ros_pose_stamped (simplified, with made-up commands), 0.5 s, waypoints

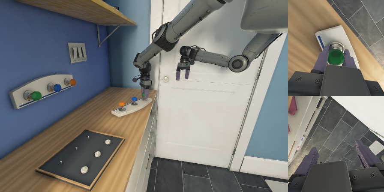R 545 -155 159, 0 0 -100, 0 -100 0, 94. L 606 165 51, 0 -1 -100, -99 16 0, 37. Base. Camera -170 708 405, 77 -53 -35, -56 -83 2
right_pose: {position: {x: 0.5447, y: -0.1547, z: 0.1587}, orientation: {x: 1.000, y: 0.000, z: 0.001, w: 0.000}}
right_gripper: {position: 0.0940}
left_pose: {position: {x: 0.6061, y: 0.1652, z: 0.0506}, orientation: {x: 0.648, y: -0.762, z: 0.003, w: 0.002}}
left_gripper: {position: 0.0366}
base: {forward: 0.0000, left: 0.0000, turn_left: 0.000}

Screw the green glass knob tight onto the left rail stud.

right_pose: {position: {x: 0.5424, y: -0.1551, z: 0.1580}, orientation: {x: 1.000, y: 0.000, z: 0.000, w: 0.000}}
left_pose: {position: {x: 0.6032, y: 0.1661, z: 0.0506}, orientation: {x: 0.640, y: -0.768, z: -0.001, w: 0.001}}
left_gripper: {position: 0.0526}
base: {forward: 0.0000, left: -0.0001, turn_left: 0.000}
